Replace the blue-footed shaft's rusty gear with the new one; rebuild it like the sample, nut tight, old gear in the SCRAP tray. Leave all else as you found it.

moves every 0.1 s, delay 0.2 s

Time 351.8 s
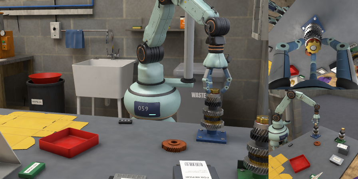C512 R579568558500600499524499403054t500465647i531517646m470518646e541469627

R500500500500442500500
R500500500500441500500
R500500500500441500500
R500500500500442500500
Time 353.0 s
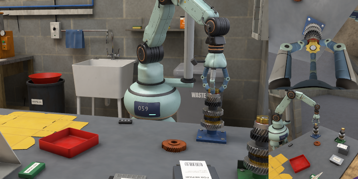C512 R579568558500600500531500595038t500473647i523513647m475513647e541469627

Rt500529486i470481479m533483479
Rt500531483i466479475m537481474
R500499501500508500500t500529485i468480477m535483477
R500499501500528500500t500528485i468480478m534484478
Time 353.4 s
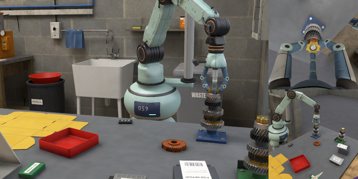C512 R579568558500600500524500597035t500475647i522513646m477512646e541469627

R499499501500544500500t500527486
R499499501500551500500i468481479m533484479
R499499501500552500500
R500499501500552500500
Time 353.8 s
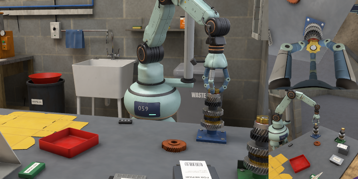C512 R579568558500600500549500587034t500475646i522512646m478512646e541469627

R500499502500552500500
R500499502500551500500i469481479m532484479
R500499502500552500500
R500499501500553500500
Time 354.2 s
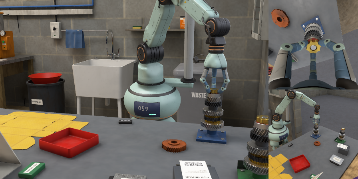C512 R579568558500600500598500521034t500475646i522513646m478512646e541469627

R500499501500552500500m533484479
R500499501500552500500
R501499501500553500500
R501499501500552500500
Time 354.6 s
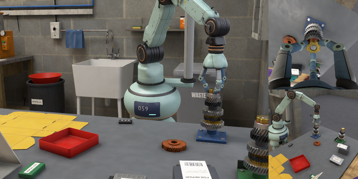C512 R579568558500600500586500448034t500476646i522513646m478512646e541469627

R501499501499552500500
R501499501499552500500
R501499501500552500500
R501499500500552500500
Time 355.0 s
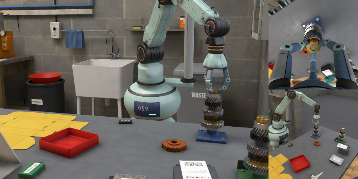C512 R579569558500600500526500403034t500476646i522513646m478512646e541469627

R501499500500551500500
R501499500500551500500
R501499500500547500500
R501499500499535500500
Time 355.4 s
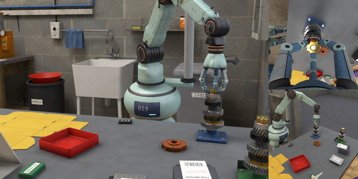C512 R579569558500600500460500408034t500476646i522513646m479513646e541469627

R500499500499525500500
R500499499500521500500
R500499499500521500500i467481478
R500499499500521500500
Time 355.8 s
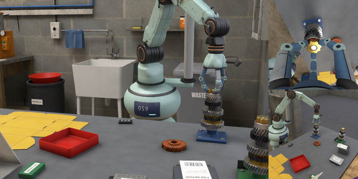C512 R579569558500600499413500451034t500476646i523512646m480514646e541469627

R500499499500521500500i465483478m529481480
R500499498500521500500
R500499498500522500500i463486478m526480481
R500499498500522500500
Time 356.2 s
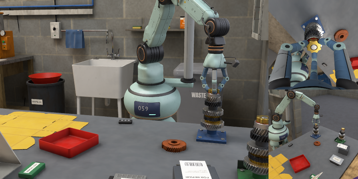C512 R579569559500600500403500476034t500476646i526510646m482515646e541469627

R500499497500519500500t501526487i463487478m525479481
hold
R499499497500504500500t501525487i461489478m523477482
hold
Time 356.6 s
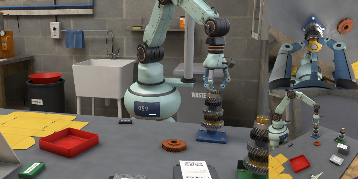C512 R580569559500600500400500509034t500476646i527509646m483516645e541469627

Rt501525487i460491478m522475482
R498499497500505500500
R498499497500513500500t501526487i459492477m522475481
R498499497500520500500t501526487m522475482
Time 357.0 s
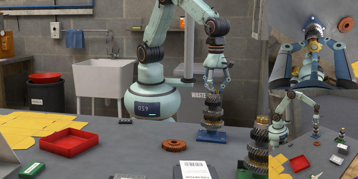C512 R580569559500600500401500511034t500476646i527509646m484516645e541469627

R498500499500522500500t501526487i458493476m523474481
R499499501500519500500t501525487i461496478m525472480
R499499502500511500500t502523488i462500480m522470481
Rt502522489i462503481m519468482
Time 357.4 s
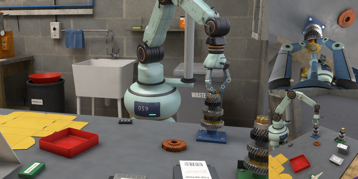C512 R580569558501600500406500533033t500477646i524505645m481518646e541469627

Rt502521490i462505482m518467483
Rt502521490i462506482m517466483
Rt501513495i475499489m512478491
R499499502t500502499i496500499m502496499
Rt500498500i501501500m499501500
Rt500497499i503503500m497502500
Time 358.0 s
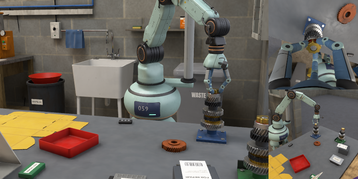C512 R580569558501600500409501541033t500477646i524504645m482519646e541469627

Rt500493499i505507500m492503500
Rt500488500i509510501m487502501
Ri507514501m489499501
Rt500494501i503510501
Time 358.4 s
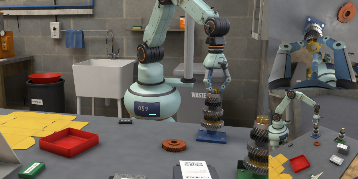C512 R579568558501600500409501542041t500472646i528505645m480521646e541469627

Ri499506500m497498500
Rt500501500
Rt500501500i499500500m499499500
hold
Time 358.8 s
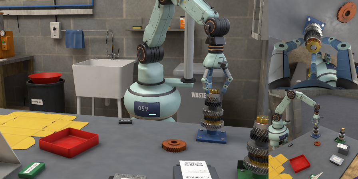C512 R579568558501600500409501542059t500462647i533519646m469519647e541469627

hold
R500489500
R499477500500499500500
R494475497500498500500
R488480493500497500500t500494500i505503500m494503500
R476488485500496500500t500482500i515509500m484509500
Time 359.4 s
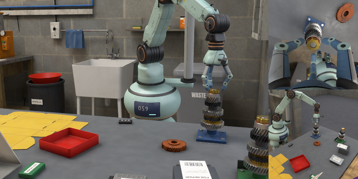C512 R579564558501600500409501542058t500463646i532518646m468519647e540468628

R464497478500496501500t500474500i523513500m477513500
R457505474500496501500t500479500i519511500
R457512473500496500500
R461522476500496500500
